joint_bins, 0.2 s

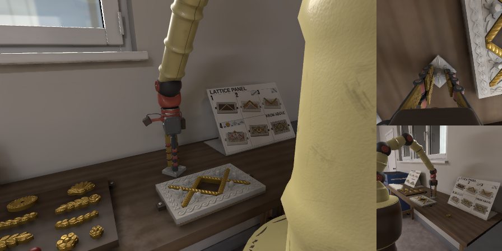R joints -9 18 34 88 0 39 105, 597 87 834, 0 0 -100, -99 12 0, 28. Torso joints 160. Base. Camera -51 256 1160, 91 -32 -27, -35 -94 -5

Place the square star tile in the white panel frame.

128 128 128 128 128 128 128 0 128 128 128 128
